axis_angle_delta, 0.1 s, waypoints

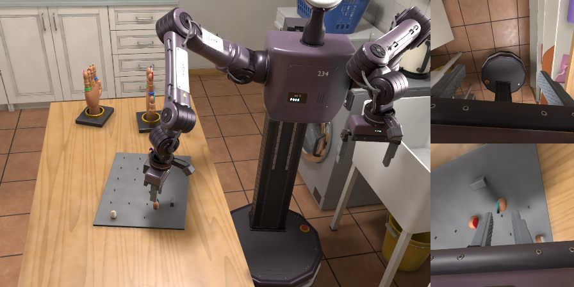R 446 -481 949, -4 -13 -99, 96 -29 0, 28. L 538 61 1184, 0 0 -100, 0 -100 0, 110. Base. Camera 1379 -353 1829, -81 3 -59, 0 100 6

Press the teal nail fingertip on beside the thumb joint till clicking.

right position: 0.0 0.0 0.1; rotation: 0.22 -0.33 -0.92 0.1
left position: 0.0 0.0 0.0; rotation: -0.86 -0.51 -0.07 0.1
base: 0.0 0.0 0.0
